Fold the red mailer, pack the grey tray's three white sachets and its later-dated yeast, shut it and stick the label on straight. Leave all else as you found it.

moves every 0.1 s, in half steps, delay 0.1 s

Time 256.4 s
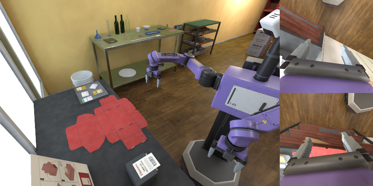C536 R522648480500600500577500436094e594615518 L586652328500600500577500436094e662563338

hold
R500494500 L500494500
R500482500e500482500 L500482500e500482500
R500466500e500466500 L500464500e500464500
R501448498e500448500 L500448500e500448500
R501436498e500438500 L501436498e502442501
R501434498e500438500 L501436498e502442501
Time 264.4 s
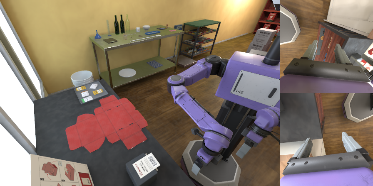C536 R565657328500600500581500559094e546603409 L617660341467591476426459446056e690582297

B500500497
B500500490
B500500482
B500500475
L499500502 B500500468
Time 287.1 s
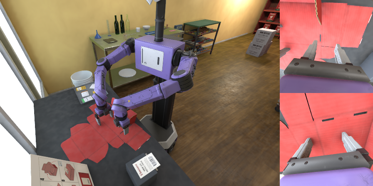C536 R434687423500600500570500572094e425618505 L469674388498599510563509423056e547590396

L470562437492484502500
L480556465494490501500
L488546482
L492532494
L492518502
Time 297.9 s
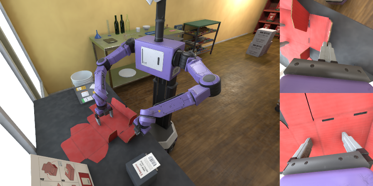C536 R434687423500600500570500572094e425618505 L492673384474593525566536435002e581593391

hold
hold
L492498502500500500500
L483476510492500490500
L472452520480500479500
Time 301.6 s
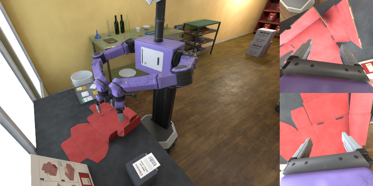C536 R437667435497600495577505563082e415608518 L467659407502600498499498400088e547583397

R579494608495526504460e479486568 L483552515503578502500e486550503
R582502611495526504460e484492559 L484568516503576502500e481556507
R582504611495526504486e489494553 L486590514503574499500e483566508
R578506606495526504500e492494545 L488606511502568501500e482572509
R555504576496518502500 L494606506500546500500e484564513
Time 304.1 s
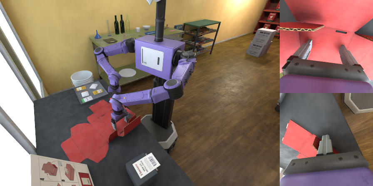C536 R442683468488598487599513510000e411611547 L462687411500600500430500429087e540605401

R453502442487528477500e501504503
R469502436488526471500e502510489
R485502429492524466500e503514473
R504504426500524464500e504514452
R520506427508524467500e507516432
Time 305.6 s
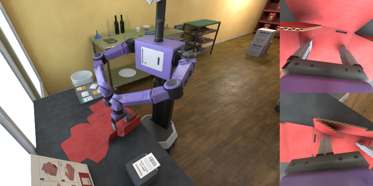C536 R447684445518598504591484462000e415612521 L462687411500600500430500429087e540605401

R444408511499506502530e480454530
R453396509498516506500e480448533
R443424495499526509500e488460518
R422478476498530511500
R403530461499532509526
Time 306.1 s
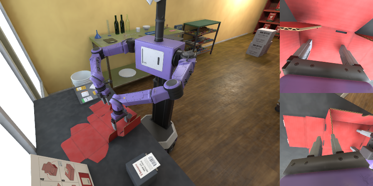C536 R435667446515599501588487454030e411604527 L462687411500600500430500429087e540605401

R394556450499530509500
R392564449498530511500e516526462
R392566449498528511500e520530456
R405566455498526511500e522532457
R425564464499520509500
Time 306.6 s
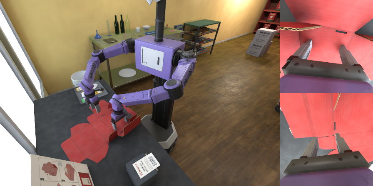C536 R413677437508600497576492435056e414606521 L462687411500600500430500429087e540605401

R452558475498512506500
R476552486498506503500
R491540492
R500524493
R503512488
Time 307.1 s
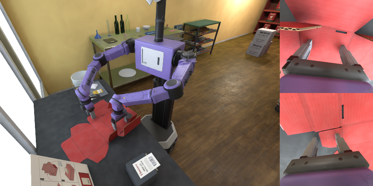C536 R406687433505600496571493430056e417611515 L462687411500600500430500429087e540605401

R508506484
R511504483
R509504487
hold
R503502492
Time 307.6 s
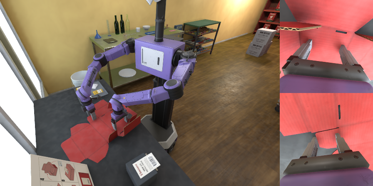C536 R407687432504600496571494430057e418611513 L462687411500600500430500429087e540605401

hold
hold
R503498492
R503494492
R503486492
R505478489e498496503
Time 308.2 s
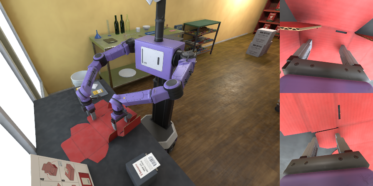C536 R407687431504600496571494430057e418611513 L462687411500600500430500429087e540605401

R511462483494500494500
R517448478491500489500
R527440467482500481500
R536440461475500473500
R543448454469500467500e492508523
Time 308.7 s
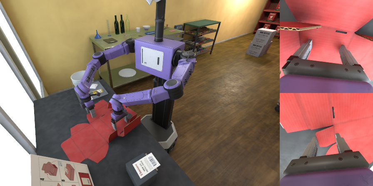C536 R409678430508599492571489430057e416608515 L462687411500600500430500429087e540605400

R549460449467498463500
R550476447467498463500
R551492445467500463500
R550510447469500467500
R546524449473500472500
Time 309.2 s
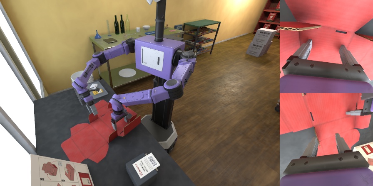C536 R419667420530591470565458437056e415610518 L462687411500600500430500429087e540605401

R544542452483500482500e521542483
R538558458e526540472
R533562462
R525566471
R512550482
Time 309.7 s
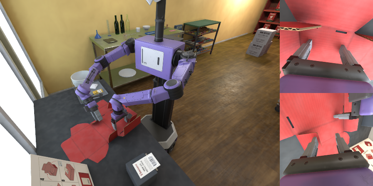C536 R428675411541582460559443442056e420617514 L462687411500600500430500429087e540605401

hold
hold
R498502496
R491476503
R478448514
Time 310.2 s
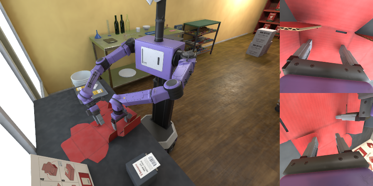C536 R430680409541582460559443442056e422619512 L462687411500600500430500429087e540605401

R464430529e470470538
R455434538502500501500e471472543
R467458528503500502500e481482528
R479480513
hold
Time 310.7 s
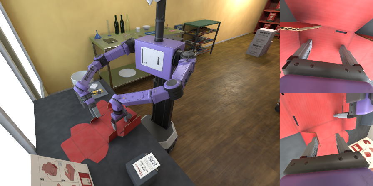C536 R424668415540583460559444442056e417614519 L462687411500600500430500429087e540605401

hold
hold
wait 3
R496508495
R494508494
R494508494
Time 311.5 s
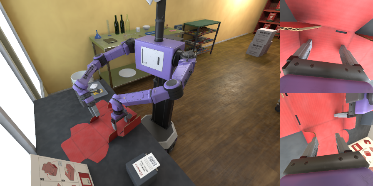C536 R423667415539583461559444442056e416614519 L462687411500600500430500429087e540605401

hold
hold
R470500530507500507508
R447494565514500514500
R433492597522500522500e470470566
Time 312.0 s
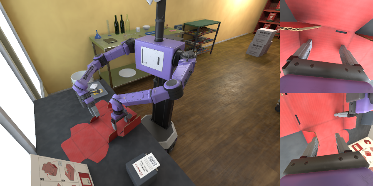C536 R423667416539584462560445441058e416613519 L462687411500600500430500429087e540605401

R436500609523500523500e473474573
R447516614526500522500e479480575
R459530615526500522500e483482575
R472546614526500522500e488488572
R482558613525500524500e492492569
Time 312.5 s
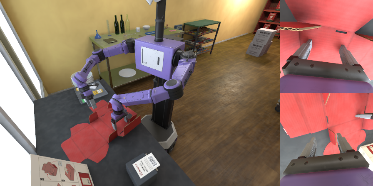C536 R411668439524594475567466434064e411608534 L462687411500600500430500429087e540605401

R488566610523500523500e496496567
R490568604523498523500e500502558
R494566585519498518500
R493562560515500513500
R496552531
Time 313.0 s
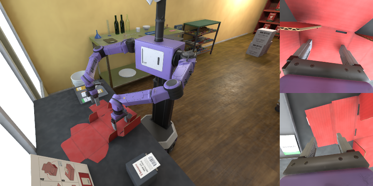C536 R409680462508599491571488430064e410607548 L462687411500600500430500429087e540605401

R498544511
R499528497
R503516492
R509510487
R512508482
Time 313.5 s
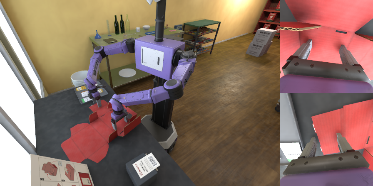C536 R409687466504600495571494430064e410609548 L462687411500600500430500429087e540605401

R515508481
R511506483499500497500
R506504487505498503500
R502502489512498511500
R502496489517500518500e500500464
